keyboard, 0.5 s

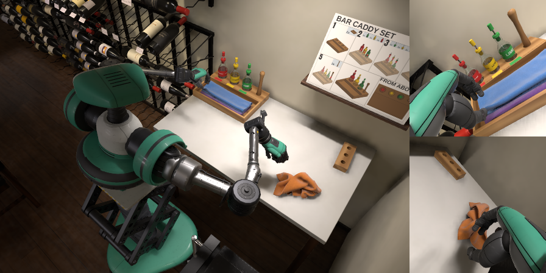R 299 1040 747, 4 100 -1, 94 -4 -34, 32, tips 15 24 124, 24 70 126, 6 70 125, -10 40 66, -22 39 60. L -11 1025 1231, 21 95 25, -62 32 -71, 22, tips 15 -28 124, 23 -65 126, 6 -66 125, -10 -40 66, -21 -39 60. Base. Camera 1169, -1 77 64, 100 1 0

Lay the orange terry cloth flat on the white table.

R> d11 f21 s5 e4 l1 x2 index 0 -1 0 middle 0 -1 0 L> x1
